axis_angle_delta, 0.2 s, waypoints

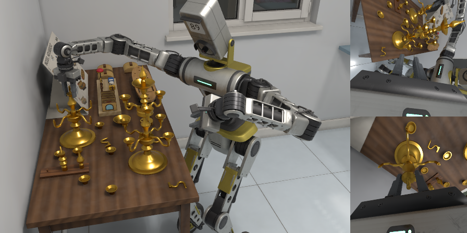R 444 -506 1025, 0 0 -100, -31 95 0, 33. L 409 185 1136, -12 -79 -61, -66 -39 64, 24. Base. Camera 1221 833 1743, -64 -58 -50, -67 75 -1

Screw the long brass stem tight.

right rotation: -0.07 -0.09 -0.99 0.5; gripper: 6.8
left position: 0.0 0.0 0.0; rotation: 0.25 0.52 0.81 0.1
base: 0.0 0.0 0.0
